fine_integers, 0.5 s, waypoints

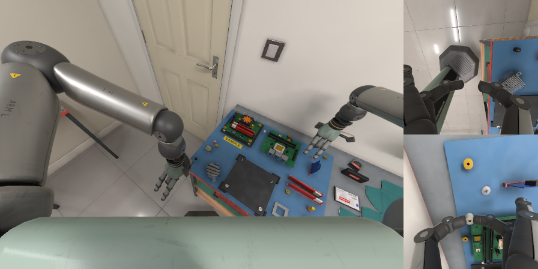R 514 -609 66, -4 3 -100, -80 60 4, 9, tips 0 -16 128, 23 87 141, 0 11 130, -23 88 140. L 317 86 130, -3 2 -100, 71 -70 -3, 23, tips 0 22 129, 23 -102 129, 0 -19 131, -23 -103 129. Base. Head 0 54. Camera 128 -2 691, 58 0 -81, 0 -100 0
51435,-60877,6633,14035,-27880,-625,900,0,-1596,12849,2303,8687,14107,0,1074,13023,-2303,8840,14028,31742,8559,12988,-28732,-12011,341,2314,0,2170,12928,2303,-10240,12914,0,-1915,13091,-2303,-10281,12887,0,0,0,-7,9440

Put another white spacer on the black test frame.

46306,-54042,8881,19174,-24445,-618,0,0,-1173,12581,2303,8387,14307,0,284,12625,-2303,8067,14354,31779,8569,13006,-28728,-11931,377,2324,0,2233,12921,2303,-10120,13057,0,-1887,13084,-2303,-10255,12977,2,2,-6,-12,9440
